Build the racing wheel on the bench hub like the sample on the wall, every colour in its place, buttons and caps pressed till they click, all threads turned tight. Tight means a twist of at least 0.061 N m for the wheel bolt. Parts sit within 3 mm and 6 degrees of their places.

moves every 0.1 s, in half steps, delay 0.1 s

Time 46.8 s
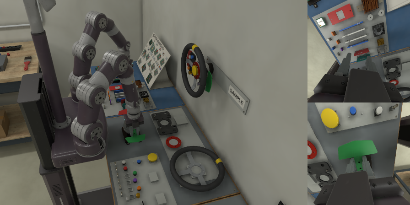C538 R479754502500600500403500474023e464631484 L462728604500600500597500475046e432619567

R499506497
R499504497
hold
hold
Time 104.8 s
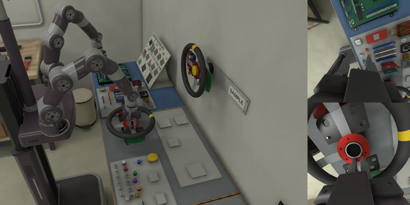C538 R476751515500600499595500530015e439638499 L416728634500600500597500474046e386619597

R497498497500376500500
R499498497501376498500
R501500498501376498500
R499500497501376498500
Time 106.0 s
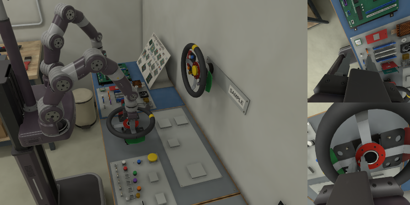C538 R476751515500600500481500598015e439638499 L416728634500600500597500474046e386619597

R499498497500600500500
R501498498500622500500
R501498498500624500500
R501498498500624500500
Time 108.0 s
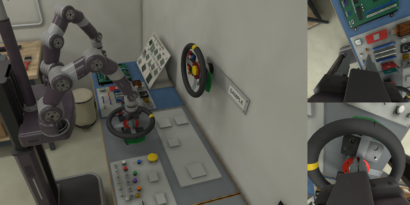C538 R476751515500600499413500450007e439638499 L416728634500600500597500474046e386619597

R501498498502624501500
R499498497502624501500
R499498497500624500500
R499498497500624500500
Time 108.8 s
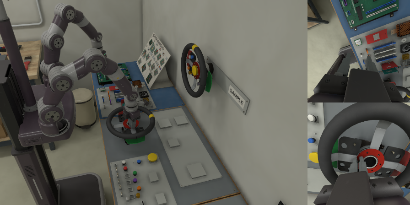C538 R476751515500600500440500580007e439638499 L416728634500600500597500474046e386619597

hold
R499498497501450498510
R499498497499400497508
R499500497498378499500
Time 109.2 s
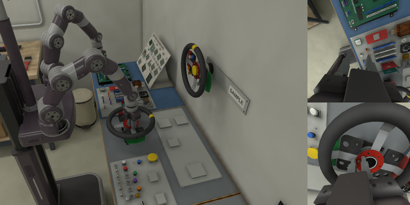C538 R476751515501600500417501556015e439637499 L416728634500600500597500474046e386619597

R498500499500376500500e507498503 Le500502500
R498500499500376500500
R499500497500376500500
R499500497498376499500
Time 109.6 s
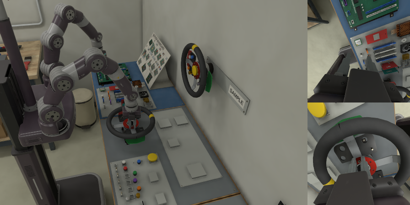C538 R476751515500600500405500470015e440637499 L416728634500600500597500474046e386619596

R499498497498376499500
R497498497500376500500
R499498497500376500500
R499500497500376500500
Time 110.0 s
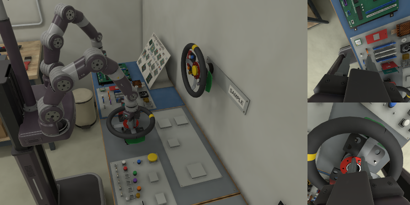C538 R476751515500600500464500407015e439637499 L416728634500600500597500474046e386619596

R498498499500376500500
R498498499500376500500
R499498497499376497500
R499500497499376497500
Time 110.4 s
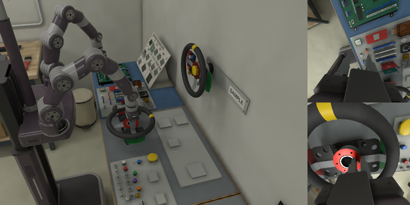C538 R476751515500600500541500409015e439637499 L416728634500600500597500474046e386619596

R498500499500376500500
R498500499500376500500
R497498497498376499500
R497498497498376499500
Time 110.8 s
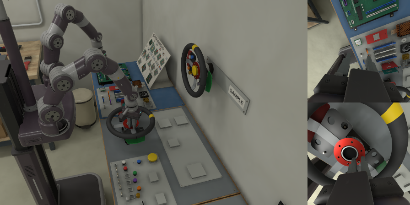C538 R476751515500600500599500486015e439637499 L416728634500600500597500474046e386619596

R499498497500376500500
R499500497500376500500
R499500497501376498500
R498498499501376498500
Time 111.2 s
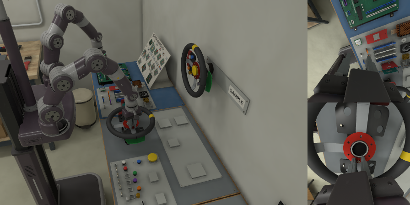C538 R476751515500600500580500560015e439637499 L416728634500600500597500474046e386619596

R496498498498378499500
R499498497498376499500
R499500497500384500500
R499500497501426498500
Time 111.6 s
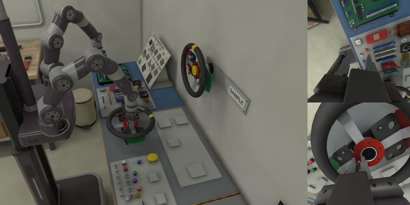C538 R476751515500600499494501600015e439637499 L416728634500600500597500474046e386619596

R498498499501472498500
hold
hold
R499500497502550501485
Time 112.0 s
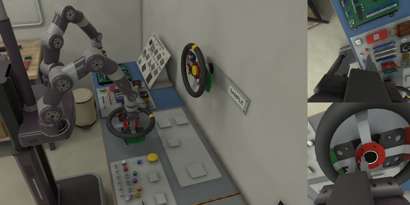C538 R476751515501600500482500598015e439637499 L416728634500600500597500474046e386619596

R499500497502600501500
R499498497500622500500
R499498497500624500500
R499498497502624501500
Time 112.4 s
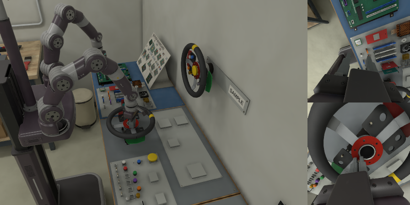C538 R476751515501600499557500582007e439637499 L416728634500600500597500474046e386619596

R498500499502624501500
R498498499502624501500
R498498499500624500500
R500498500502624501500
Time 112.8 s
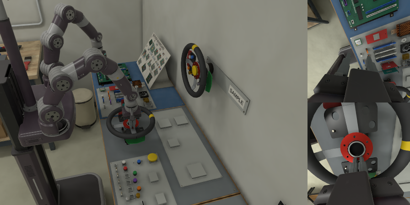C538 R476751515501600500600499507007e439637499 L416728634500600500597500474046e386619596

R500500500502624501500
R500500500502624501500
R501498498502624501500
R501498498502624501500
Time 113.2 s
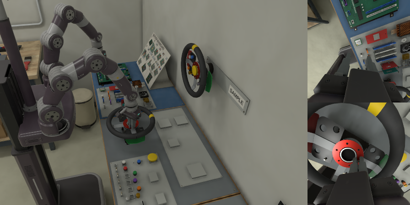C538 R476751515500600500568500426007e439637499 L416728634500600500597500474046e386619596

R501498498502624501500
R501498498500622500500
R501498498500624500500
R501498498501624498500
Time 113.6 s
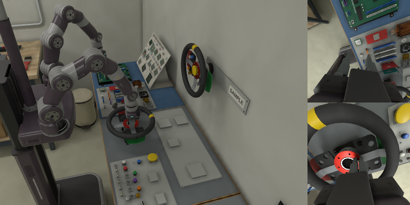C538 R476751515500600499485499401007e439638499 L416728634500600500597500474046e386619596

R501498498501624498500
R501498498502624501500
R502498496502624501500
R502498496500624500500
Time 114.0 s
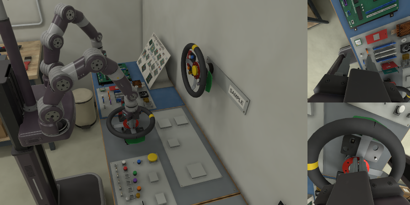C538 R476751515499600500413499450007e439638499 L416728634500600500597500474046e386619596

R502498496501624498500
R502498496501624498500
R500498496500624500500
R500498496500622500500
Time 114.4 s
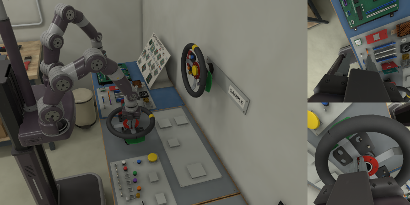C538 R476751515500600500403500526007e439637499 L416728634500600500597500474046e386619596

R499498497500614500500
R499498497500574500500
R499498497500530500500
hold
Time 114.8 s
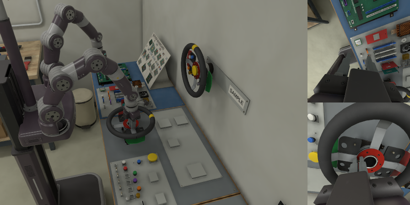C538 R476751515500600500440500580007e439637499 L416728634500600500597500474046e386619596

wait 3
R500498496
hold
hold
R499498497
hold
hold
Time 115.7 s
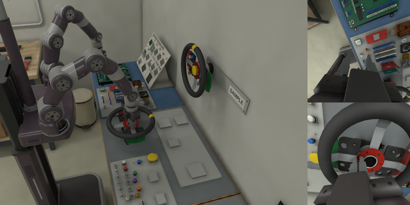C538 R476751515500600500440500580007e439637499 L416728634500600500597500474046e386619596

hold
R499498497500450500510
R500498496498400499508
R498498495499378497500
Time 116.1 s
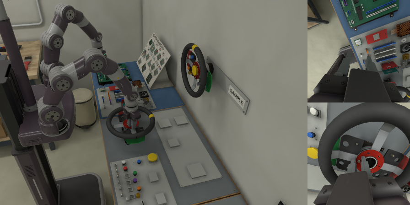C538 R476751515500600500417500555015e439637499 L416728634500600500597500474046e386619596

R499498497501376498500
R498498499500376500500
R498500499498376499500
R498500499498376499500
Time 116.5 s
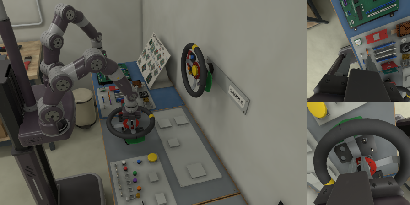C538 R476751515501600500405500469015e439637499 L416728634500600500597500474046e386619596

R499498497500376500500
R499498497500376500500
R499498497500376500500
R496498498500376500500
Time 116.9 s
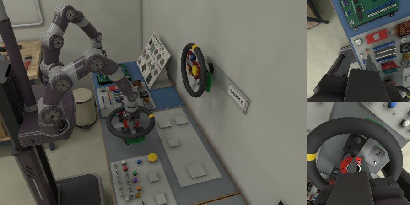C538 R476751515500600500465500406015e439637499 L416728634500600500597500474046e386619596

R498498499500378500500
R499500497498376499500
R499500497498376499500
R499498497500376500500
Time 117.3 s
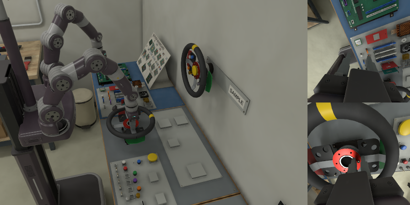C538 R476751515500600500541499409015e439638499 L416728634500600500597500474046e386619596

R498498499500376500500
R499498497501376498500
R499498497501376498500
R499498497499376497500
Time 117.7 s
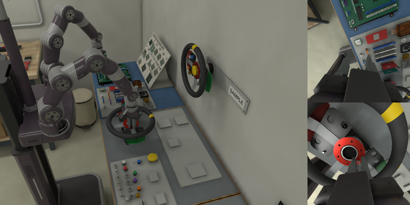C538 R476751515500600500599500486015e439638499 L416728634500600500597500474046e386619596

R498500499498376499500
R498500499498376499500
R498498499500376500500
R497498497500376500500
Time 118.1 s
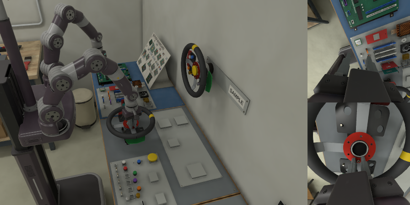C538 R476751515500600499580500560015e439638499 L416728634500600500597500474046e386619596

R499498497501376498500
R499498497501376498500
R498498499500384500500
R498500499500426500500
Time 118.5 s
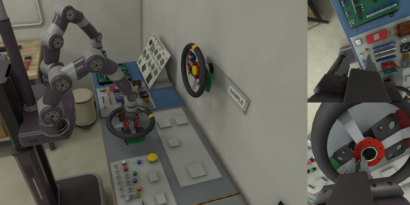C538 R476751515500600500493500600015e439638499 L416728634500600500597500474046e386619596

hold
R499498497
hold
R499498497500508500485
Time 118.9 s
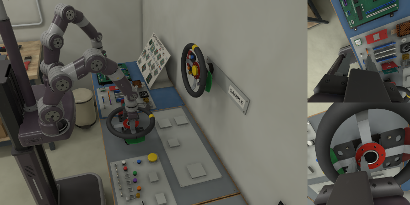C538 R476751515500600500481500598015e439638499 L416728634500600500597500474046e386619596

R499498497500550500500
R499498497500594500500
R499498497500618500500
R499498497500624500500
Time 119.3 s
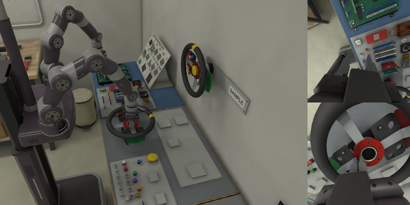C538 R476751515500600500526500597007e439638499 L416728634500600500597500474046e386619596

R499498497500624500500
R499498497500624500500
R499498497502624501500
R499498497502624501500
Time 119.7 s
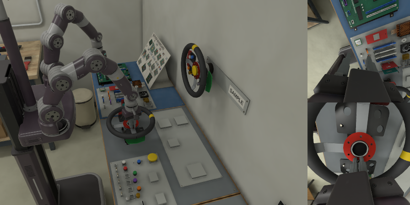C538 R476751515500600500596500530007e439638499 L416728634500600500597500474046e386619596

R499498497502624501500
R499498497500624500500
R501498498500624500500
R501498498502624501500
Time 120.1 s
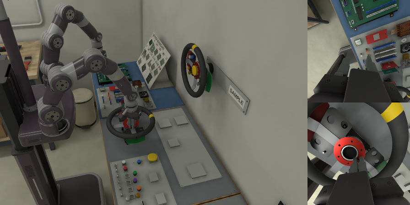C538 R476751515500600499583499444007e439638499 L416728634500600500597500474046e386619596

R501498498502624501500
R501498498502624501500
R502498496500624500500
R502498496500624500500
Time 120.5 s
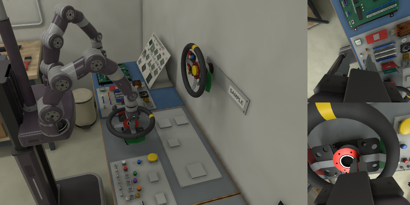C538 R475751515500600500519500402007e439638499 L416728634500600500597500474046e386619596

R502498496501624498500
R502498496501624498500
R502498496500624500500
R502498496500624500500
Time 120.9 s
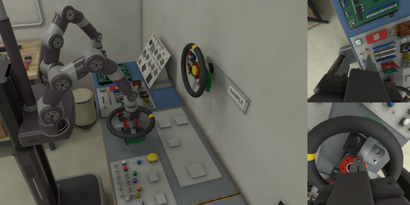C538 R476751515500600500435500424007e439638499 L416728634500600500597500474046e386619596

R500498496501624498500
R500498496501624498500
R500498496500624500500
R500498496500624500500
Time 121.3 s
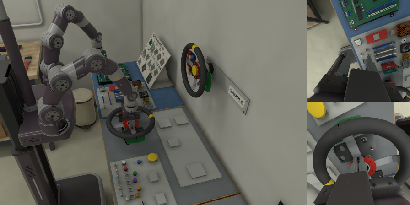C538 R476751515500600500401500515007e439638499 L416728634500600500597500474046e386619596

R500498496500624500500
R500498496500616500500
R500498496500574500500
R500498496500528500500
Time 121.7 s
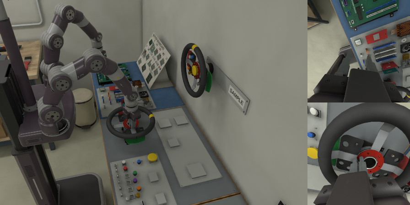C538 R476751515500600500436500577007e439638499 L416728634500600500597500474046e386619596

hold
hold
R500498496500450500510
R500498496498400499508
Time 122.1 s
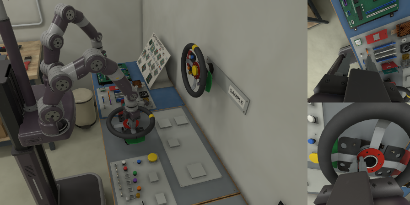C538 R476751515500600500431500572016e439638499 L416728634500600500597500474046e386619596

R498498495499376497500
R496498498501376498500
R496498498500376500500
R498500499498376499500
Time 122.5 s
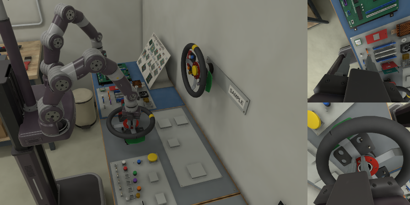C538 R476751515501600500400501503015e438638499 L416728634500600500597500474046e386619596

R499500497500376500500
R499500497500376500500
R499498497500376500500
R498498499498376499500
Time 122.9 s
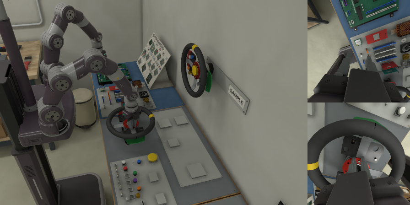C538 R476751515500600500445500417015e439638499 L416728634500600500597500474046e386619596

R498498499498376499500
R498498499500376500500
R499498497500376500500
R499500497500376500500
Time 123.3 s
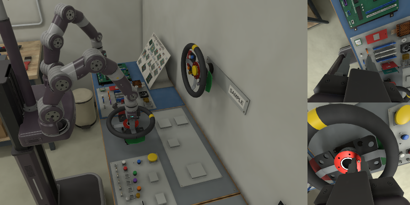C538 R476751515500600500531500405015e439638499 L416728634500600500597500474046e386619596

R499500497500376500500
R499498497501376498500
R499498497499376497500
R498498499499376497500
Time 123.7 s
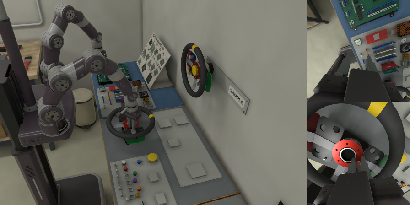C538 R476751515500600500589500454015e439638499 L416728634500600500597500474046e386619596

R498498499498376499500
R499498497500376500500
R499500497500376500500
R499500497500376500500
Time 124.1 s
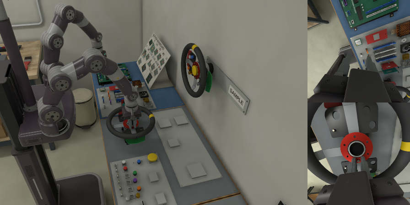C538 R476751515500600500591500541015e439638499 L416728634500600500597500474046e386619596

R498498499499376497500
R498498499501376498500
R498498499500376500500
R499498497500386500500
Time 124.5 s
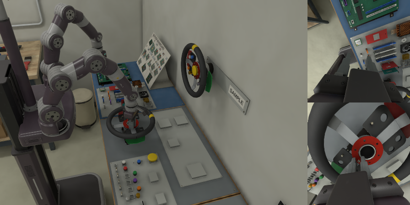C538 R476751515500600500514500599015e439638499 L416728634500600500597500474046e386619596

R499498497501426498500
hold
R499498497500496500500
hold
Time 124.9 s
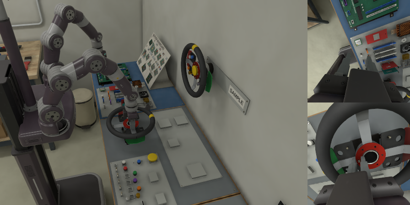C538 R476751515500600500481500598015e438638499 L416728634500600500597500474046e386619596

hold
R498500499500546500485
R498500499500592500500
R497498497500614500500
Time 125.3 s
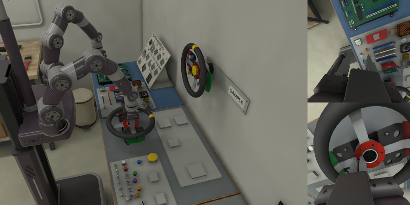C538 R476751515500600500502500600007e439638499 L416728634500600500597500474046e386619596

R497498497500616500500
R499498497500616500500
R499498497502614501500
R499498497502614501500
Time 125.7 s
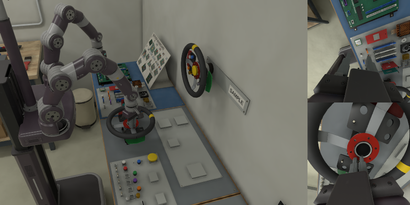C538 R476751515500600499576500565007e438638499 L416728634500600500597500474046e386619596

R499498497500614500500
R499498497500616500500
R499498497502616501500
R501498498502616501500
